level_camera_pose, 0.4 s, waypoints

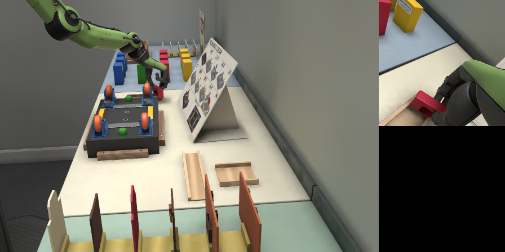R -142 512 1598, 1 100 0, 92 -1 39, 13, tips 15 32 124, 24 59 125, 6 60 125, -10 41 58. Base. Camera 566, -1 39 92, 100 3 0
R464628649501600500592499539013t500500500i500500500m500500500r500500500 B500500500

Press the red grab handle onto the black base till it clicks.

R461613645504600499593496538000t501509497i499494498m499496498r500501498
